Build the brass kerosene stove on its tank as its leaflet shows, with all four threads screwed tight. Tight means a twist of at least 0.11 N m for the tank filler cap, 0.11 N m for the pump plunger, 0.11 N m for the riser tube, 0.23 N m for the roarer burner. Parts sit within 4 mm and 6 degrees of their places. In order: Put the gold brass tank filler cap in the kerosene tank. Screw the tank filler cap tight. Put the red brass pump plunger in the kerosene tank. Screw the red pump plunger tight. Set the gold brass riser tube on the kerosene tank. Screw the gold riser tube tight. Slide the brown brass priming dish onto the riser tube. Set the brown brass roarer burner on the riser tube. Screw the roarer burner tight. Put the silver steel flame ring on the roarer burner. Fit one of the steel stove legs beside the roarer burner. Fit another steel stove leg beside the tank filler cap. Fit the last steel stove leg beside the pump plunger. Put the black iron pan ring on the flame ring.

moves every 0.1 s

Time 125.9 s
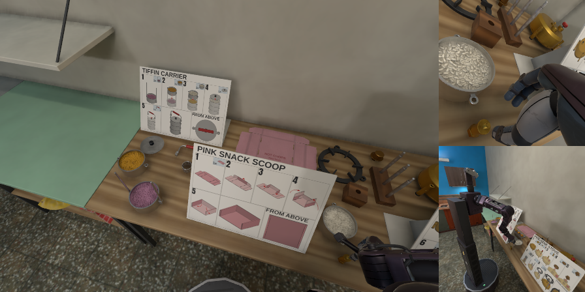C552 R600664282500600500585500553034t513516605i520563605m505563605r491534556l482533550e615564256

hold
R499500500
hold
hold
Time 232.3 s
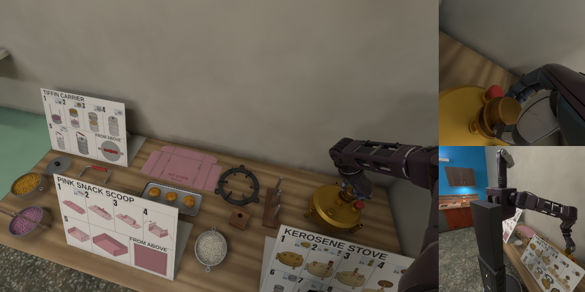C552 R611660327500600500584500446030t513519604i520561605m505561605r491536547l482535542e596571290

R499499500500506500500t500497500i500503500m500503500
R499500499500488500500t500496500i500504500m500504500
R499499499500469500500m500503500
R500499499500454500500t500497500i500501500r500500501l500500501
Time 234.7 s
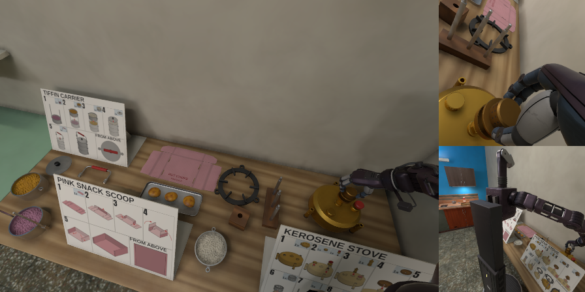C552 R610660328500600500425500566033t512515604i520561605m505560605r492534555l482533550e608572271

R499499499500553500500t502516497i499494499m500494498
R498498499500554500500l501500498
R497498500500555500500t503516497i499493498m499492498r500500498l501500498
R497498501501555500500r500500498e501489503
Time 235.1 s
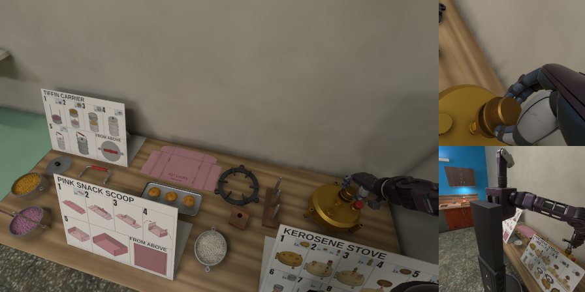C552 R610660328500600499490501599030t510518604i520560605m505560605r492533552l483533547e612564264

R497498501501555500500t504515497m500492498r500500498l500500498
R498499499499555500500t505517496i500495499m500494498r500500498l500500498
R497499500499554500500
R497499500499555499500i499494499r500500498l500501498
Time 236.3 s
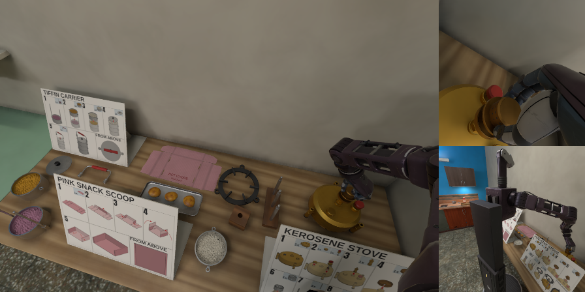C552 R611660327500600500584500445030t511517604i520560605m504560605r492534548l482534543e595571290

R498499501500506500500t500497500i500503500m500503500
R499499501500489500500t501495500i500505500m500504500e502493499
R499499500500469500500t501495500i500505500m500505500r500500503l500499503
R499499499500455500500t501497500m501505500
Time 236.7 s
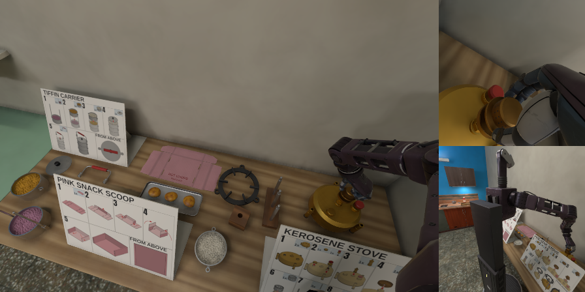C552 R611660328500600500590500456039t512513604i520565605m504565605r492534549l482534544e596569290

R499499498501448500500i500501500m501502500r499501504l500499505
R499499498501446500500r500500504e525497466
R499499499501445500500m500499500r500499504l500499503
R500499499501446500500l500500501
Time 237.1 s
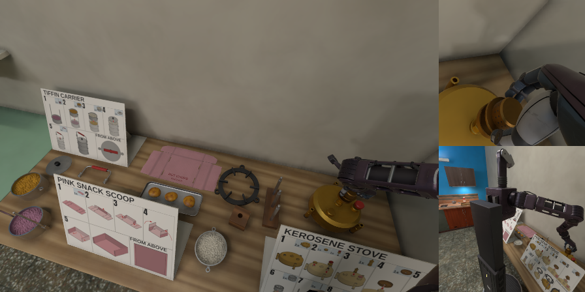C552 R611660328500600500595500531042t512512604i520567605m505567605r492534554l482533549e606567278

R499500500500447500500l501500501
R499500499500445500500
R500499500501445500500t500501500
R500499499501446501500l500500501
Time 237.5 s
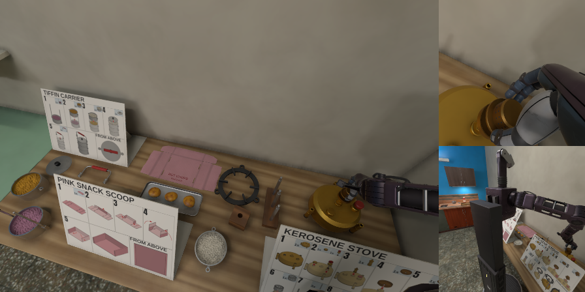C552 R610660328500600500547500588042t512512604i520567605m505566605r492533555l482533549e611564267

R500499500500446501500
R500499500500446500500
R501499500500446500500
R501499499500446500500
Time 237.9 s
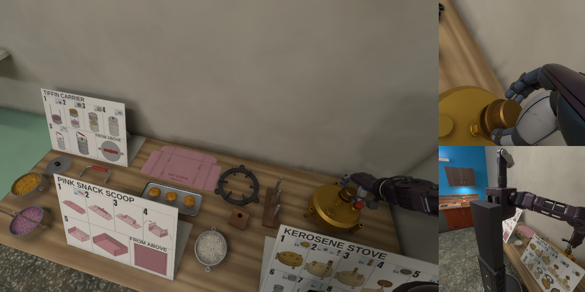C552 R610660328500600500472500596041t512513604i520567605m505566605r492533555l482533550e612566264

R500498500500446500500
R499499500500449501500t500505500i500495500m500495500
R499499500500460501500
R498499500500475501500i500495500m500495500
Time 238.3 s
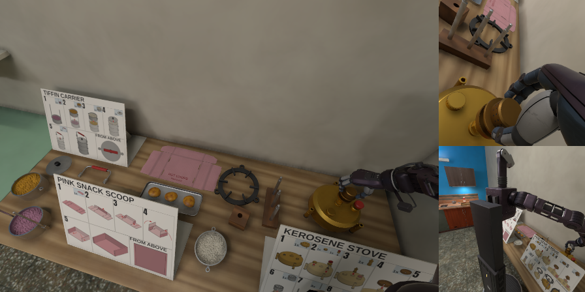C552 R610660327500600500417500556035t513515604i520563606m505563605r492533555l482533550e606574273

R498499500500488500500t500499500i500494500m500495500
Rt500504500i500498500m500499500
Rt501510498i499497499m500497499r500501498l500500498
Rt501517497i499496499m500496498r500500497
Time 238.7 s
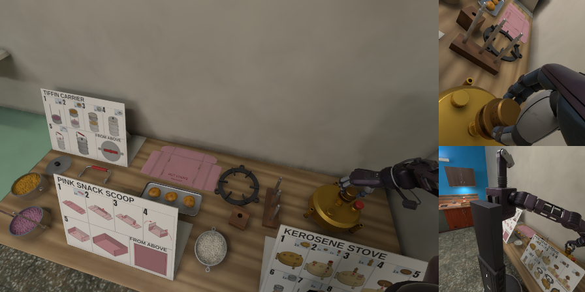C552 R610660328500600500411500546032t513516605i520560606m505560605r492534555l482533550e604576276

R499499500500502500500i499494499m500495498l501500498
R498499500500508500500t501516497i499492499m500493498r500500498l501500498
R498499500500516500500i499492498r500500498
R498499500500531500500r500500498l500500498
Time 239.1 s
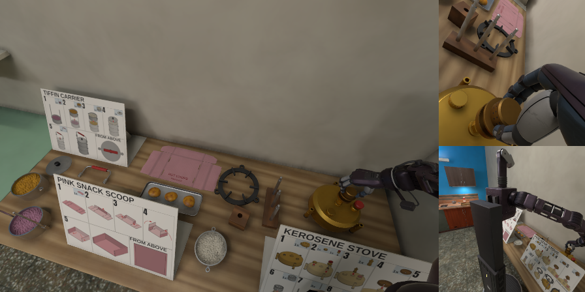C552 R610660328500600500417500556030t512517605i520559606m505559605r492534552l483533547e606574273

R499499500500545500500r500500498l500500498
R499499500500553500500
R498499500500554500500r500500498l500500498
R498499501501554500500
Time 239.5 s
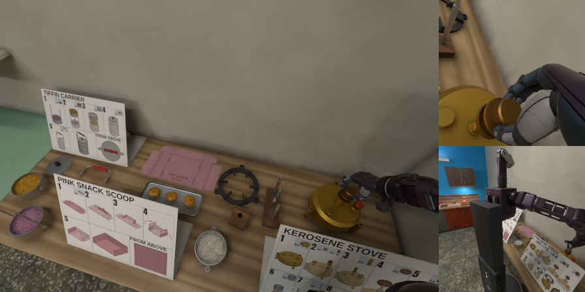C552 R610660328500600500472500596030t511517605i520559605m505559605r492533550l482533545e612566264

R498499501501554499500
R499499501500554499500
R499499500499554500500t504516496r500501499l500501499
R499499500499554500500
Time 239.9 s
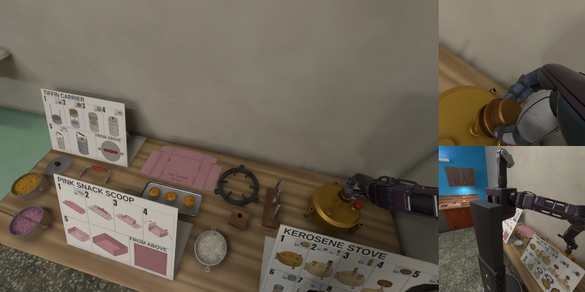C552 R610660328499600501547500588030t511517605i520559605m505560605r492533548l482533544e611563267

R498499500499555499500
R498499500499555499500
R498499501499554499500r499501499l500501499
R498499501500554500500e480510532
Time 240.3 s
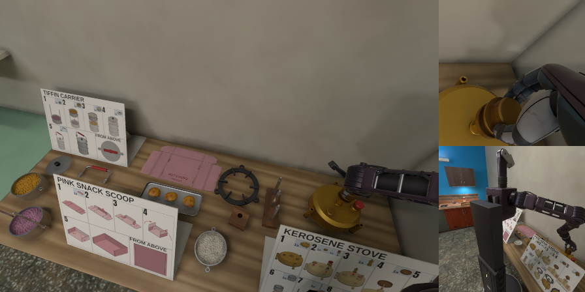C552 R611660327500600500595500531030t512518604i520560605m505560605r492534547l482534543e606568276

R498499501500554500500
R499499501500554500500
R498499500499552500500t502511498i499494499m500494498r500501500e476509527
R498499500499541500500t501504500i500498500m500498500e478503525
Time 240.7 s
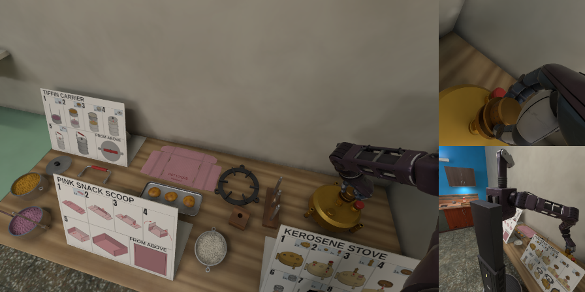C552 R611660327500600500590500456030t513518604i520560605m505560605r491535547l482535543e597571287

R498499501500525499500t499499500i500501500m500501500r500499500
R498499501500505500500t499497500i500503500m500503500r500499500e494498507
R498499500500488500500t500495500i500505500m500505500
R499499500500468500500
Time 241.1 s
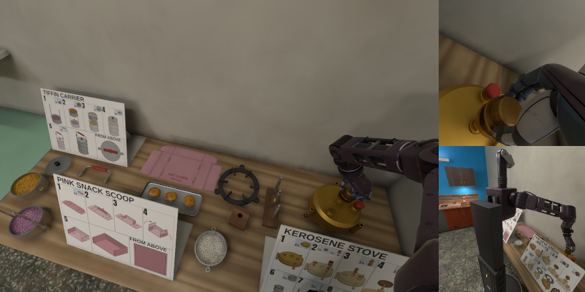C552 R610660328500600499583500444036t512515605i520564605m505564605r492535547l482535542e594570291

R500499500501454500500
R500500499501447500500r500500502l501498502
R499500498500446500500r500499505l500498504e524496468
R499499499500445500500r500499504l500499503
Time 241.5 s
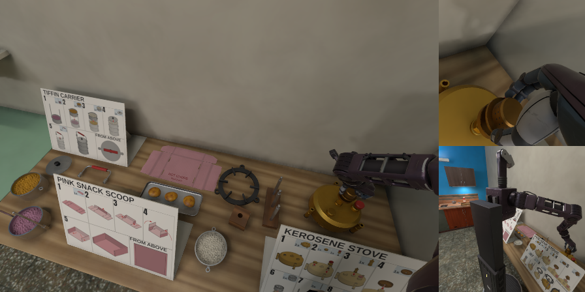C552 R610660328500600499599500511041t512512605i520566605m505566605r492534549l482533544e603567282

R499499499501446501500l500500505
R499499500501445501500r500500504
R499499499501446500500
R500499499501446500500
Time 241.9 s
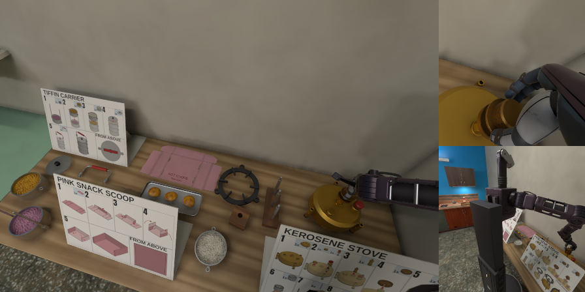C552 R610660328500600500564500577042t512512605i520566605m505566605r492533554l482533549e610564270

R500499499500445500500
R500499500501445500500r500500501l501500501
R500499501501445500500
R501499499499445500500
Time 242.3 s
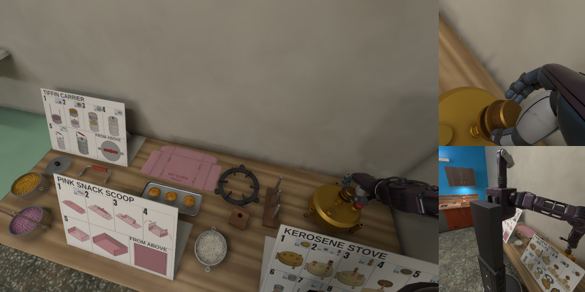C552 R610660328500600501491499600042t512512605i520566605m505566605r492534555l482533550e612564264

R501499499499446500500
R500499499500446500500
R499499500501448501500t500505500i500495500m500495500
R499499500500460501500
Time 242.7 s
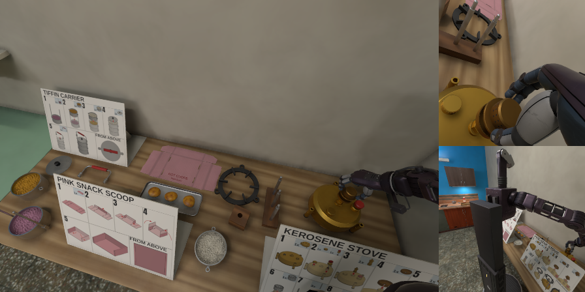C552 R610660328500600500424500566040t513513605i520565605m505565605r492534555l482533550e608572270

R499499500500476500500t500505500i500495500m500495500
R498499500500495500500t500505500i500495500m500495500
R498499499500512500500t500503499i500499499m500499499
R499499499499532500500t500509498i499497499m500497498r500500499l500500499
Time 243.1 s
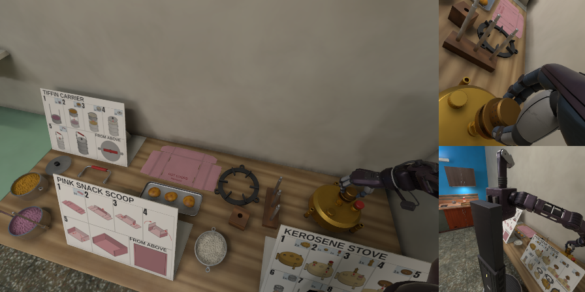C552 R610660328500600500417500555032t512515605i520560605m505560605r492534555l482533550e606574273

R499499499500546500500t502515497i499495499m500495498r500500497l500500498
R498499499500554500500t503515497i499494499
R497499499500554500500t504515497i499493499m500494499l501500498
R497498500500552500500t505515497m499493498r500500498l501500498
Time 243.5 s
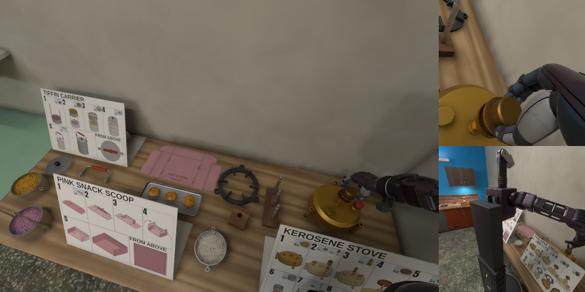C552 R610660328500600500471500596030t510518604i520560605m506560605r492533553l482533548e612566264

R497498501501550500500r500500498e501488504
R497498501500550500500t506515497i499492498r500500498l500500498
R497499499499553500500
R497499500499554500500i499494499r500500498l500500498
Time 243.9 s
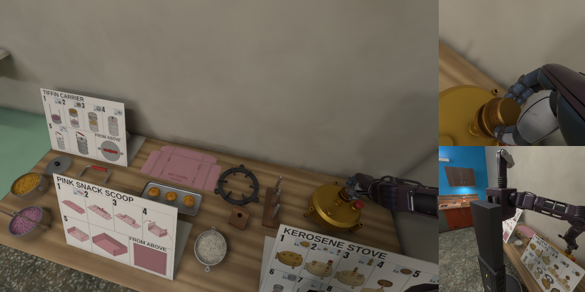C552 R611660328500600500541500591029t511517604i520559605m504558605r492533551l482533546e611563266

R497499500500555500500
R497499501500554500500
R497499501499554499500i500492498r500501498l500501499
R497499501499555500500e480510533
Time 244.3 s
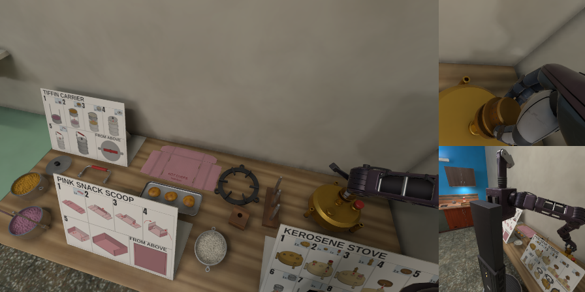C552 R611660328500600500593500537029t512517604i520560605m504559605r492533549l482534544e607568275

R497499502499555500500
R497499502500555499500
R497499501499555499500t505514497i499493499m500495499r500501500l500500499e473507533
R498499502500545500500t502506499i499497499m500498499
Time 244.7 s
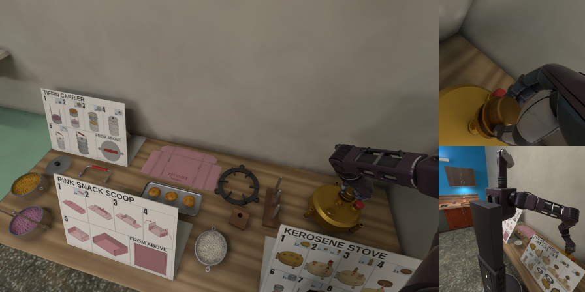C552 R611660327500600500592500461029t512518604i521560605m504558605r492534548l482534544e598572287

R498499503500531500500t499499500i499500500m500501500r500499500l500500501e482501519
R499499501500511500500t500497500i500502500m500502500r500499500l500500501
R499499501500494500500t501495500i500504500m500504500
R499499501500475500500t501495500i500505500m500505500r500500502l500500501
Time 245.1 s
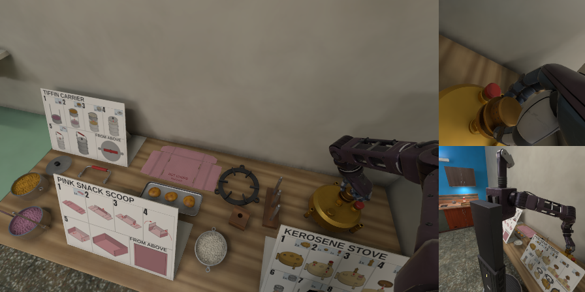C552 R611660327500600500582500443035t511515604i520563605m504562605r492534548l482534544e594571291

R499499500501458500500m501505500r500501504
R499499499501449500500t501499500i500501500r500500504l501498503
R499499498500446500500m501501500l501498503
R499500498500446500500r500500502e523495467
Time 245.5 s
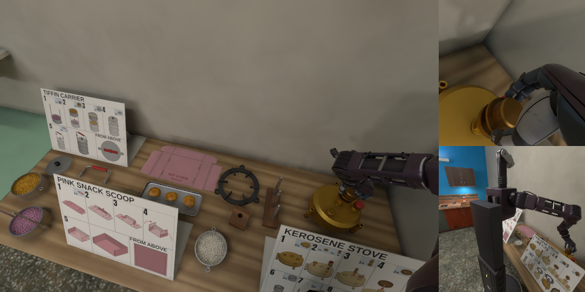C552 R611660328500600500600500505042t512512604i520566605m505567605r492534552l482533547e602567283

R499499499501446500500
R500499499501446500500r500500502l500500502
R499499499500446500500
R499499499500446500500r499500502
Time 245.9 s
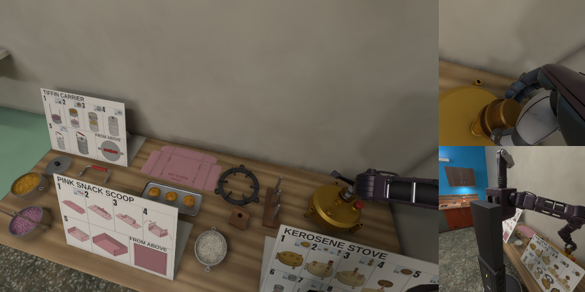C552 R610660328500600500568500573041t512513604i520566605m505567605r492534554l482532549e610564270

R500499499501445500500
R500499499501445501500l500501501
R500500499500446501500
R500499500500446500500
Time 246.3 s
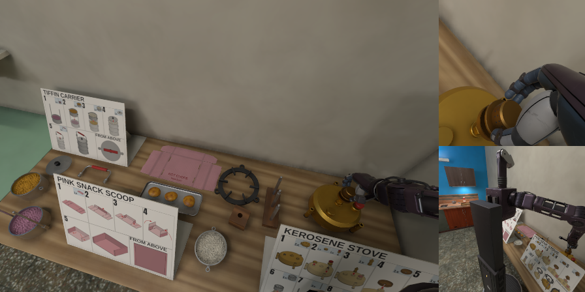C552 R610660328500600500497500600041t512513604i520566605m505567605r491534555l482533550e612564264

R501499499500446500500
R501499499500446500500
R500499500500447500500t500502500i500497500m500498500
R499499500500456500500t500505500i500495500m500495500
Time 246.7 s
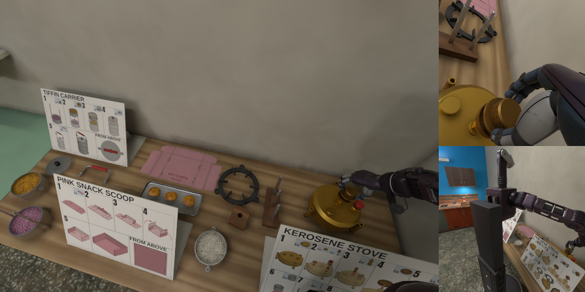C552 R610660328500600500428500569041t512513604i520565605m505566605r491534555l482533550e608571270

R498499500500471500500i500495500
R498499499499484500500t500504500i500495500m500495500
Rt500499500i500496500m500495500
Rt500503500i500498500m500499500
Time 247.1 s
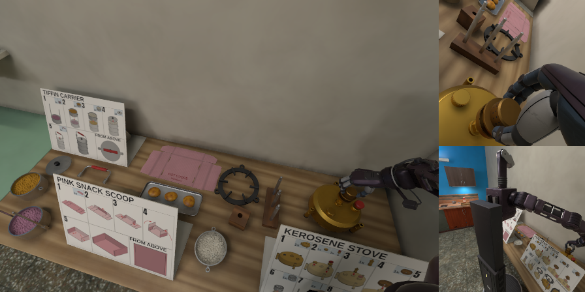C552 R610660327500600500411500546032t513515605i520560606m505560605r491534555l482533550e604576275

Rt501509498i499496499m500498499r500500499l500500499
Rt501516497i499494498m500496498r500500497l500500498
R499500500500505500500m500495498l501500498
R498500500500513500500t501516497i499492498m500493498l501500498
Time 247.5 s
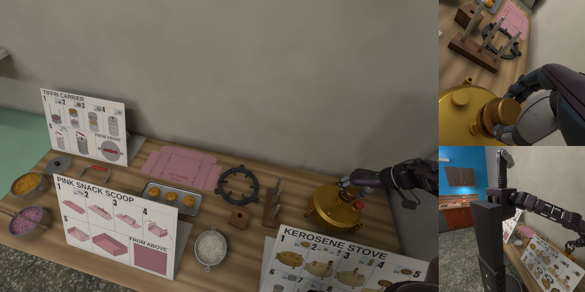C552 R610660328500600499414500550030t512517604i520559605m505560604r491534553l482533548e604576275

R498499500501527500500r500500498l501500498
R499499500501542500500r500500498
R499499500500552500500m499495499r500500498l500500498
R499499500500554500500
